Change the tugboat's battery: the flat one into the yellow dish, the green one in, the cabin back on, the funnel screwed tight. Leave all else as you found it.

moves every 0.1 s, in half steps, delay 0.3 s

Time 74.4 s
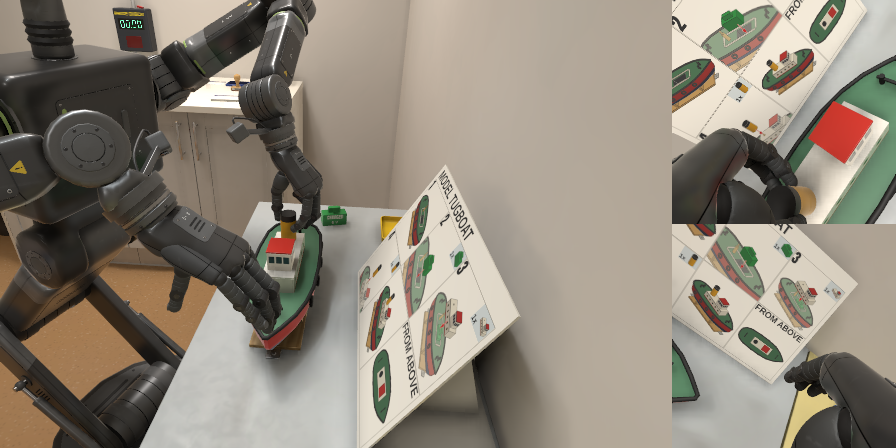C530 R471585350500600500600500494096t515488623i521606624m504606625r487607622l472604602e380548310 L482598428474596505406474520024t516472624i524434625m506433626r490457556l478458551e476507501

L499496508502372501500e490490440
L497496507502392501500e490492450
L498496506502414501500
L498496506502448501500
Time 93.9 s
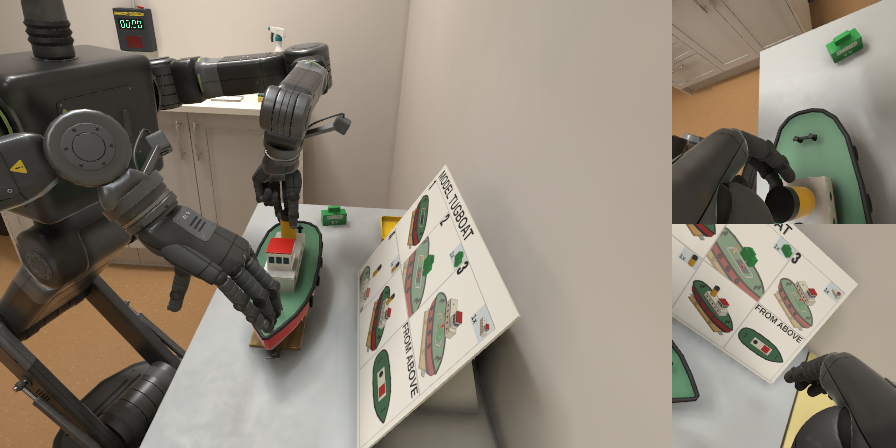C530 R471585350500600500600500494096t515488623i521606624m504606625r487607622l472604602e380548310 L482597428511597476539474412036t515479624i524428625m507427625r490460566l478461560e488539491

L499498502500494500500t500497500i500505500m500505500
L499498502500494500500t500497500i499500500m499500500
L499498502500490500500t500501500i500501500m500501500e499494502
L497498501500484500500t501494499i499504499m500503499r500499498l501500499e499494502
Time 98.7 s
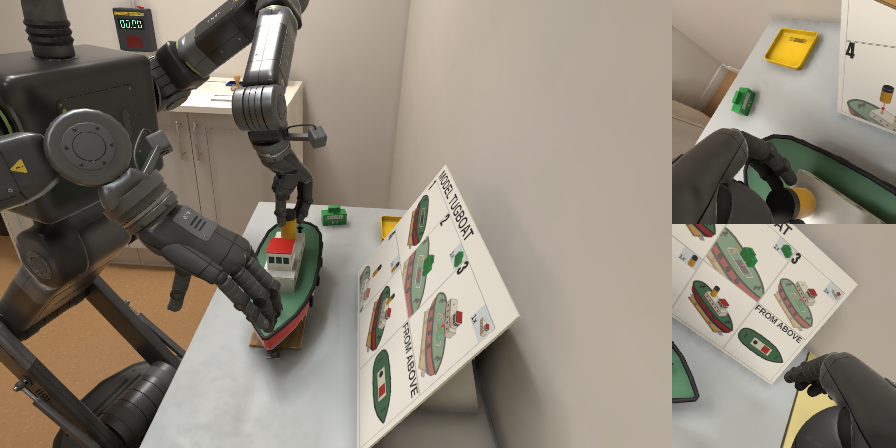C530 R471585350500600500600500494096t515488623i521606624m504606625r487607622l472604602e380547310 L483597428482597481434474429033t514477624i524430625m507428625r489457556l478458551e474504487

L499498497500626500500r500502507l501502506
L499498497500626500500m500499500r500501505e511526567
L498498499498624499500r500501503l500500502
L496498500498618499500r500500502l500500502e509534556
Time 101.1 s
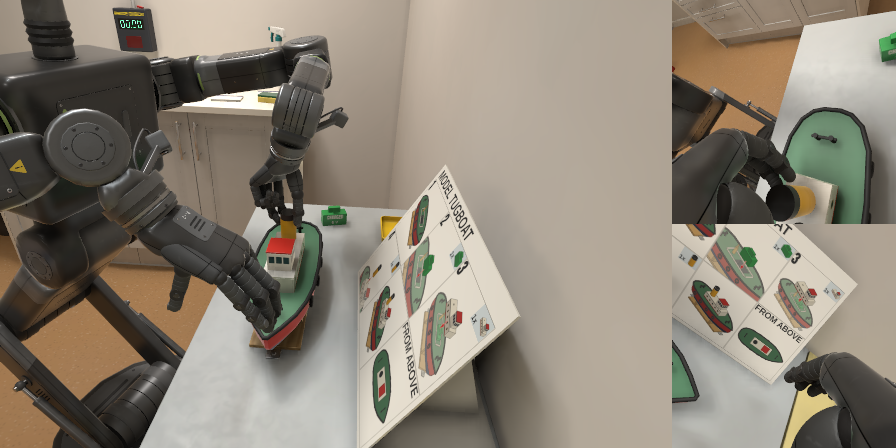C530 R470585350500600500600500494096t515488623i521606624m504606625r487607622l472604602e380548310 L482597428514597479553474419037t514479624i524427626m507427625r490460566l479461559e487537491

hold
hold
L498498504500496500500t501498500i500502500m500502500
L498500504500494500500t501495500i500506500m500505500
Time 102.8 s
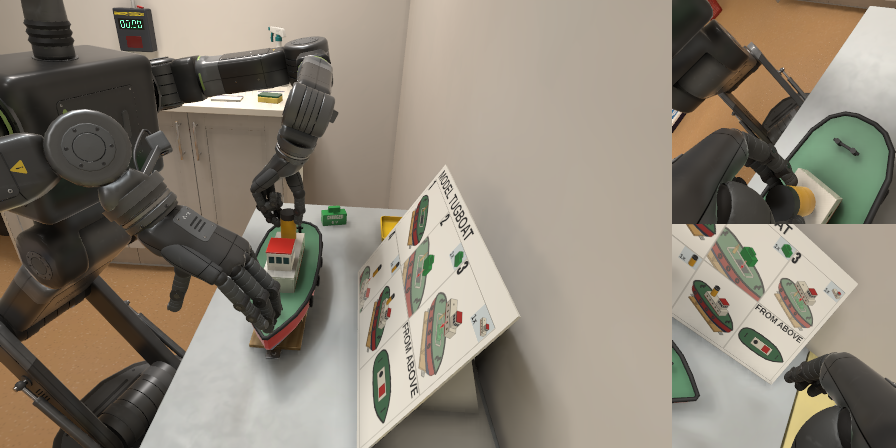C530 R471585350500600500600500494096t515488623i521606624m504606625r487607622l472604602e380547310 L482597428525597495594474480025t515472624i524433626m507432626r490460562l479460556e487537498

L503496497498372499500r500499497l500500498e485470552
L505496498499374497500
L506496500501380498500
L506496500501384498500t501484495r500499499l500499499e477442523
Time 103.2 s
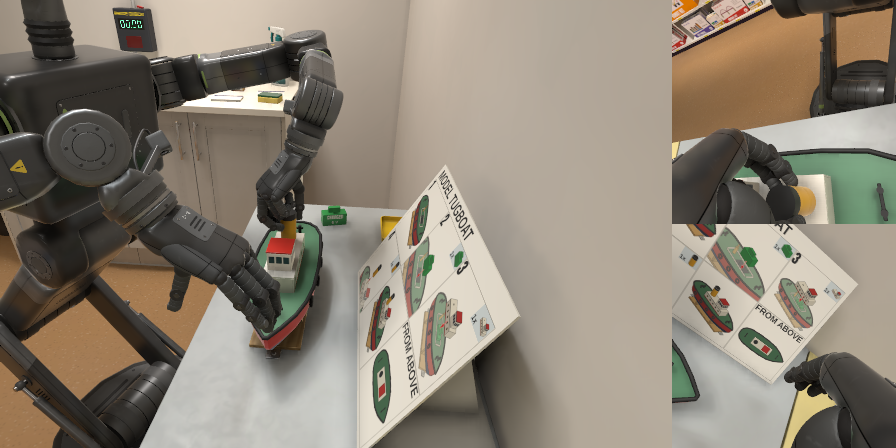C530 R470585350500600500600500494096t515488623i521606624m504606625r487607622l472604602e380547310 L482597428520597517576474560024t516472624i524434626m506433626r490460559l479460553e485533509

L506496502499390497500
L506496502499392497500e474430496
L505496504501392498500t500483495r499499499
L505496504501392498500
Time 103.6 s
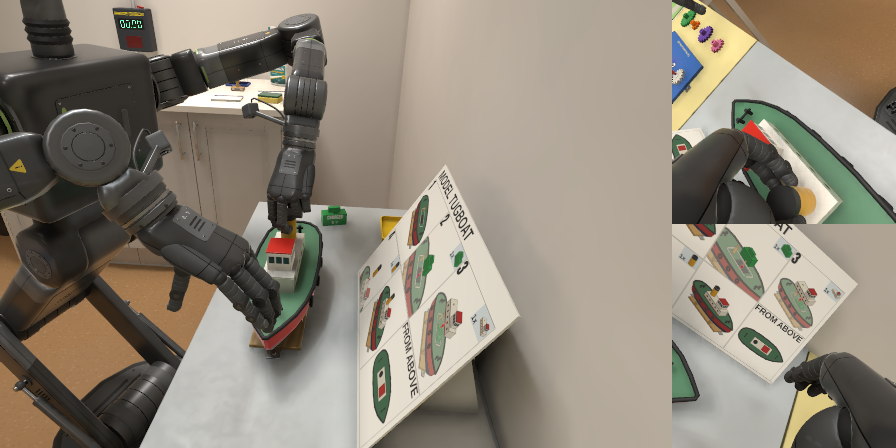C530 R471585350500600500600500494096t515488623i521606624m504606625r487607622l472604602e380547310 L482597428501596526508474596024t516473624i524434626m506433626r490459557l479459552e481523513

L504496506501390498500e490468472
L504496506500388500500e501490470
L504496506502384501500
L503496508500378500500
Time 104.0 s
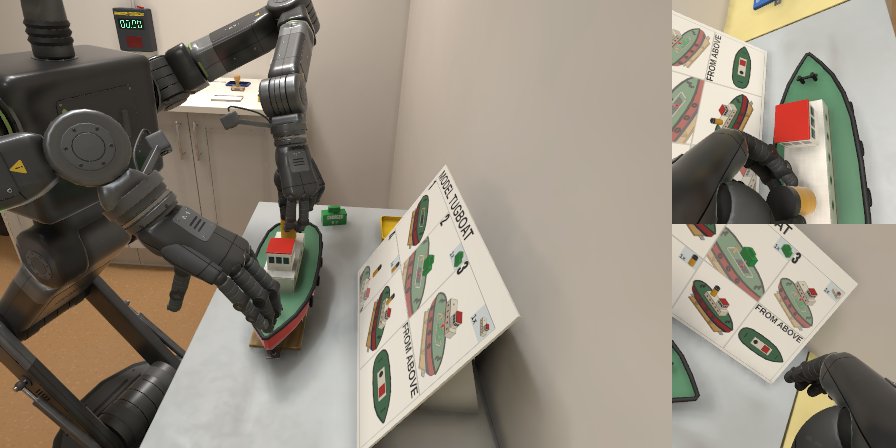C530 R470585350500600500600500494096t515488623i521606624m504606625r487607622l472604602e380548310 L482597428484597520441474576024t516473624i524434626m506433626r490458556l478458551e478513510

L501496509500374500500e491472433
L501496509500370500500e489474433
L497498507502372501500e492482432
L495498507502372501500e493490439
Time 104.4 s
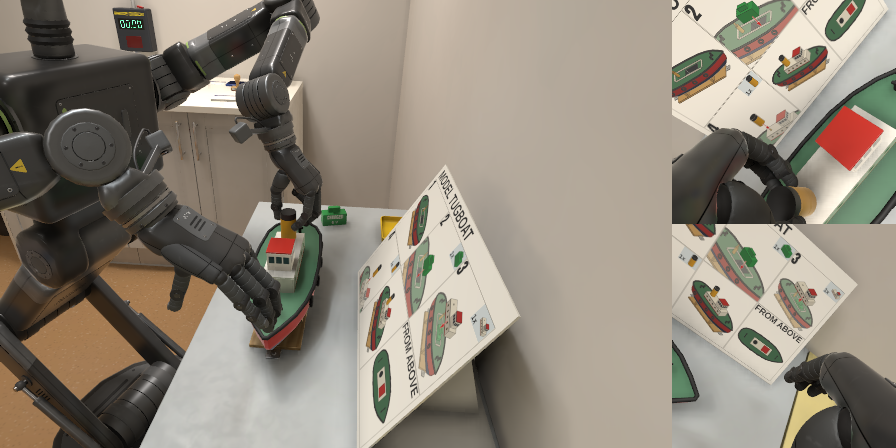C530 R471585350500600500600500494096t515488623i521606624m504606625r487607622l472604602e380547310 L483597428475597502404474510024t515473624i524434626m506434626r490458556l478458551e478510500

L493498506500372500500e494496446
L493500506500374500500e497502455
L492500503499394502500e486488460
L494500504499420502500e453448441
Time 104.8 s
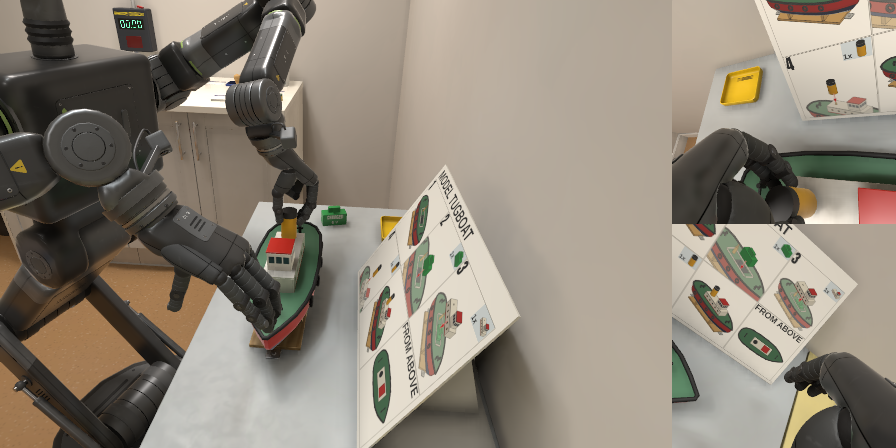C530 R471585350500600500600500494096t515488623i521606624m504606625r487607622l472604602e380548310 L483596428482597481432474432024t515472624i524435626m506433626r490458556l478458551e476507488

L497496501500454500500e446442447
L499490502500480500500
L499490502
L501484503
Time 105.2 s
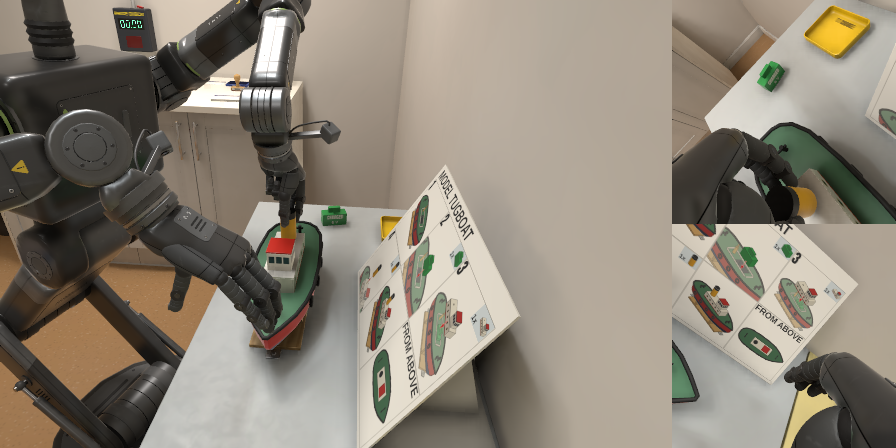C530 R471585350500600500600500494096t515488623i521606624m504606625r487607622l472604602e380547310 L482597428497597474489474404024t514472624i524435626m506433626r490458556l478458551e469500478

L499482502
L499480502
L497486501e503500508
hold
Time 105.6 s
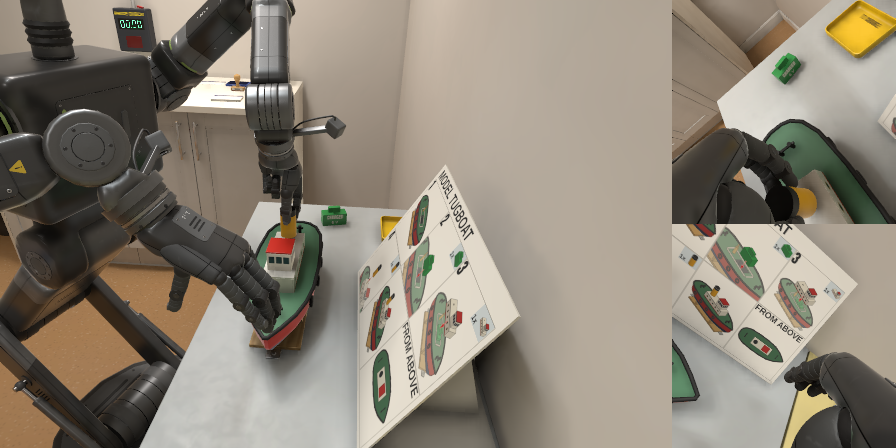C530 R471585350500600500600500494096t515488623i521606624m504606625r487607622l472604602e380548310 L483595428498597474493474404023t514472624i524435626m506433626r490458556l478458551e468498479

hold
hold
hold
R502500522t500504501i500496501m500496500r500496500l500497502 L499476508500504500500e503498519
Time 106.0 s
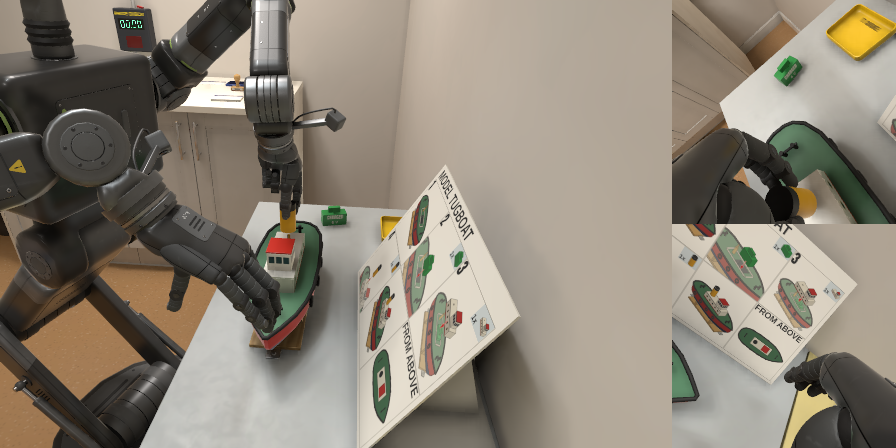C530 R470585350500600500600500494096t515488623i521606624m504606625r487607622l472604602e380547310 L482593428498597474493474404023t514472624i524435626m506433626r490458556l478458551e468498480

R505502545t500510501i500490501m500490500r500490500l500493504 L502460520501512498500e504498536
R512504576t500511501i500488501m500488500r500488500l500491504 L509472556503536497500e504494562
R515506599t500506500i500495500m500495500r500495500l500496502 L517502594509564495500
R518508618500498500500t500504500i500497500m500495500r500495500l500498501 L523524618509582495500e508508612
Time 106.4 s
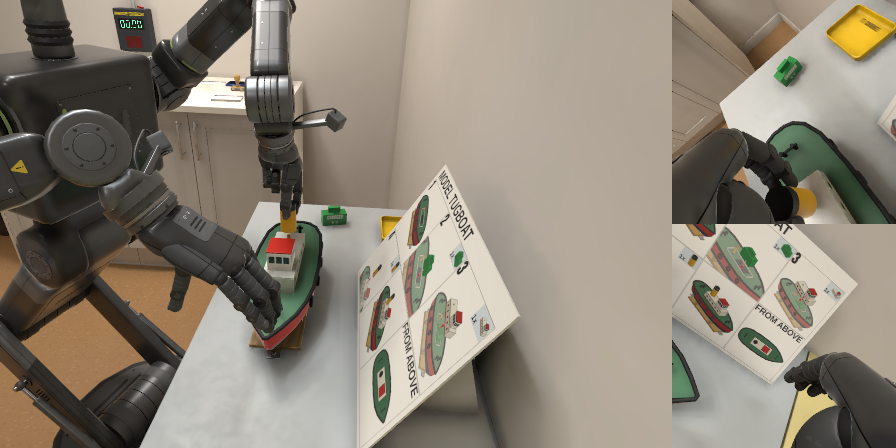C530 R471585352500600500600500494096t515490624i521603625m504604625r488604622l472603603e383547310 L482590428498597475491474404023t514472624i524435626m506433626r490458556l478458551e469498483

R518510624t500509501i500496500l500498501 L521538626508590497500e523548648
R519510627t500502500i500498500m500498500r500498500l501501499 L521544628504592500500e524592681
R519508627t500507500i500497500m500498500r500499500l501498501 L520548623504590502500e503608692
R519510627t500497500i500501500m500499500e603492571 L518556609501580503500e480616669
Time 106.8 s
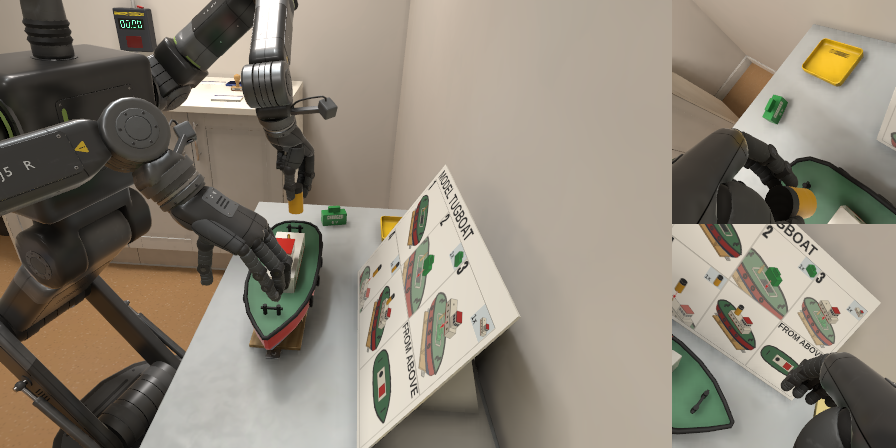C530 R474587372500600500600500495079t515500624i521594626m504594625r488595622l472597606e399547316 L486591447491598482450479416023t514472624i524435626m506433626r490458556l478458551e471501505

R518510624e601492581 L513564590501566503500e470622646
R517514620t500496500e592498586 L506572552501538503500e486608587
R516522608e580508585 L502576522500516500500e503586534
R510544576e554522563 L499578502e513570505
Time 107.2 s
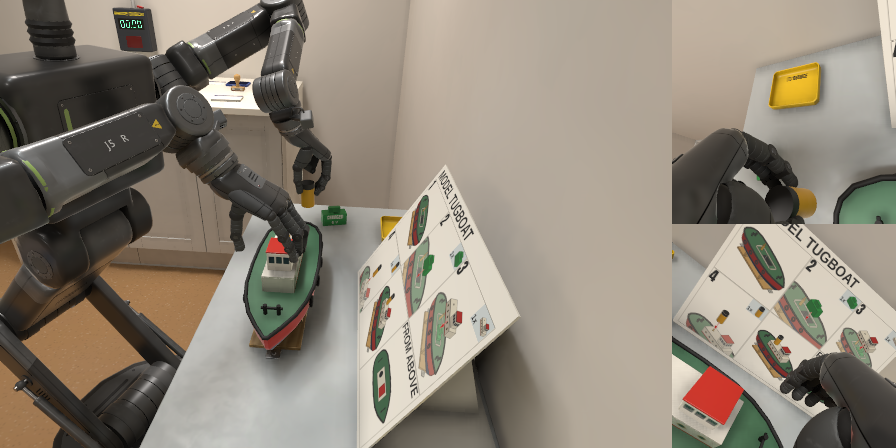C530 R479590397500600500600500495073t515504625i521591626m504592625r488593622l473595607e420545330 L490602470481598492412479458023t514472624i524435626m506433626r490458556l478458551e469524540

R505560539 L499570497e515562500
R499568513e512526514 L497556497e510546496
R497560503e502536505 L496540498e510530498
R498546499 L498526499e504518495
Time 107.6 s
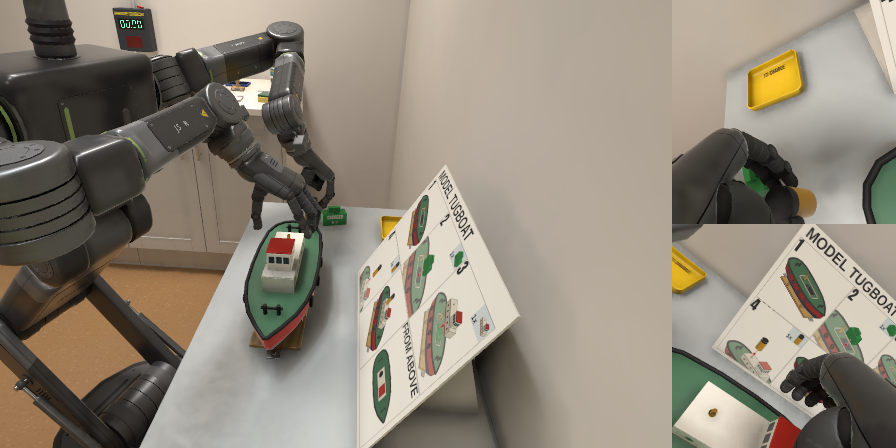C530 R482596417500600500600500495076t515501625i521592626m504592625r488593622l473594607e432549342 L491618476479598494407478469023t514472624i524435626m506433626r490458556l478458551e471539544

R496538500 L497524501e503518499
R498520499 L498516499e502512501
Le500510500
hold
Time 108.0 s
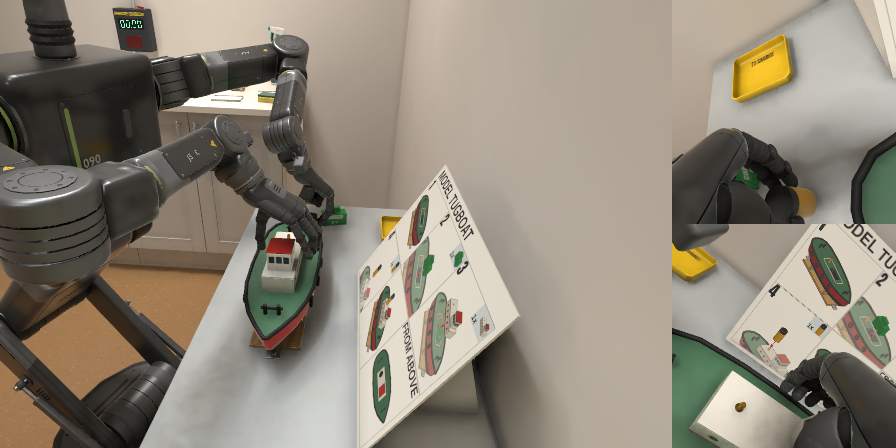C530 R482608418500600500600500495076t515501625i521592626m504592625r488593622l473594607e433556343 L491626475479598494407479469023t514472624i524435626m506433626r490458556l478458551e472544543

R496500498 L496498500
hold
hold
hold
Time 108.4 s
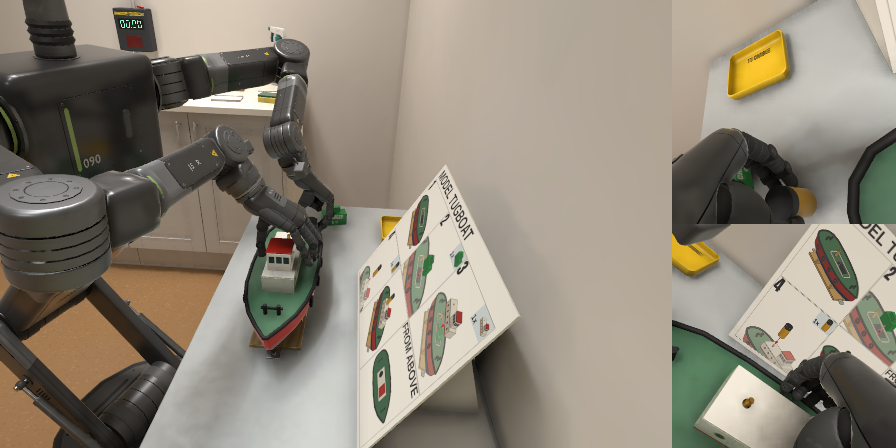C530 R482610418500600500600500495076t515501625i521592626m504592625r488593622l473594607e432556343 L491628475479598494407479469023t514472624i524435626m506433626r490458556l478458551e472545544

R498498495 L498496495
Lt503484495r500499499
hold
hold
hold
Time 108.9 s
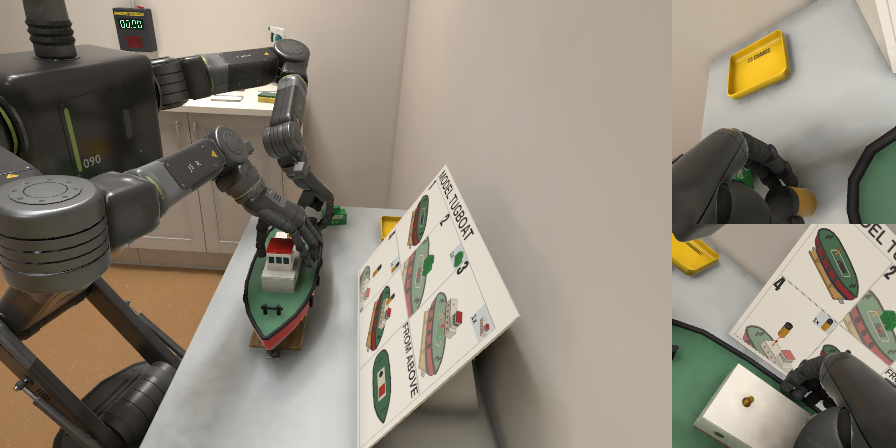C530 R482610417500600500600500495076t515501625i521592626m504592625r488593622l473594607e432556343 L491627475479598494407479469023t514472624i524435626m506433626r490458556l478458551e472545543

Rt500504500i500496500m500495500r500495500l500496502 Lt501492498i499505498m500504498
R496498500 Lt499500500i500501500m500499500
R496498500500498500500i500496500m500495500r500495500 Lt500501500i500499500
Rt500503500i500496500m500495500r500495500l500494501 Lt500501500i500498500m500498500
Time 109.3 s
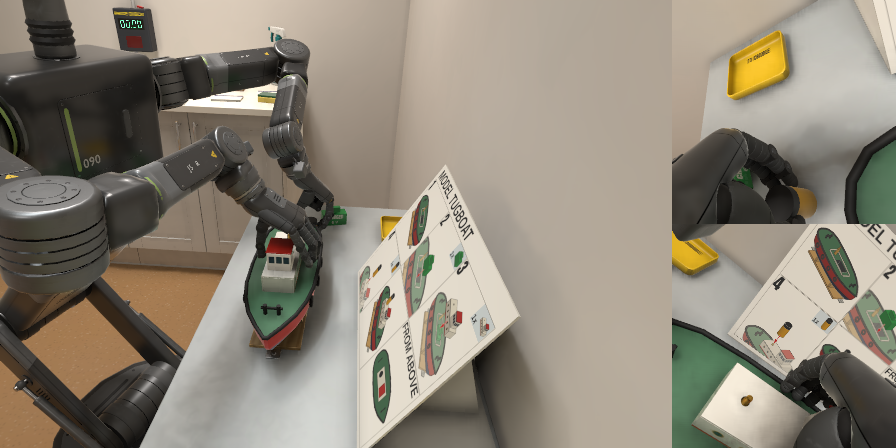C530 R482610417500600500600500495075t515502625i521591626m504591625r488592622l473593608e432556343 L491627475479598494407479469024t515473624i524434626m506434625r490457556l478458551e472545543

R496500498t500503500i500496500m500495500r500495500 Lt500502500i500498500m500498500
Rt500503500i500496500m500495500r500495500l500495500 Lt500502500i500497500m500497500
Rt500503500i500496500m500495500r500495500l500497500 Lt500506500i500493500m500494500r500501504l500501502
Rt500504500i500495500m500495500r500495500l500497500 Ll500502505
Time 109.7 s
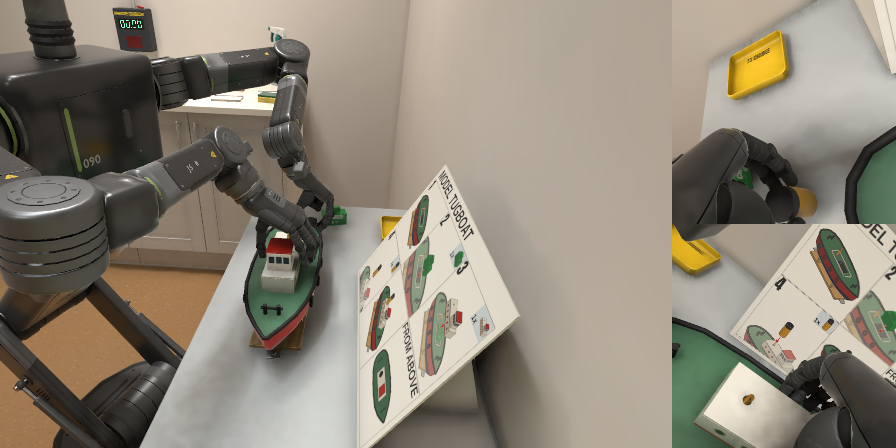C530 R482610417500600500600500496064t515506625i521586626m504584625r488585622l473585610e432556343 L491627475479598494407479469028t515475624i524432626m506431626r490457556l478458551e472545543

Ri500495500m500495500r500495500l500496500 Li500496500m501497500r500502507l500501504
Rt500504500i500495500m500500499r500495500
Rt500504500i500495500m500501500r500501500l500497500 Lr500500503l500500502
Rt500502500i500499500m500499500r500499500l500496500 Lr500500502
